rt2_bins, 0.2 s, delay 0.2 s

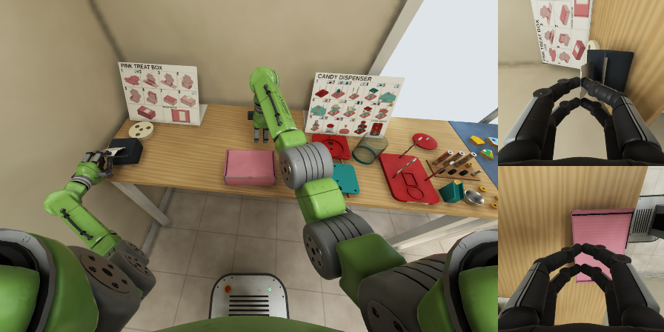R 651 -47 1030, 1 0 -100, -100 2 -1, 0, tips 18 -5 146, 18 8 146, -18 6 146, -18 -7 146. L 588 604 988, 96 8 -27, -27 -2 -96, 0, tips 18 6 147, 18 -7 147, -18 -7 146, -18 6 146. Base. Head 0 55. Camera 106 2 1606, 57 0 -82, 0 -100 0

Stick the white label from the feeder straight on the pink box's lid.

0 128 128 128 128 128 128 255 128 128 128 128 128 128 128 128 128 128 128 128 128 128 128 128 128 128 255 128 128 128 128 128 128 128 128 128 128 128 128 128 128 128 128 128
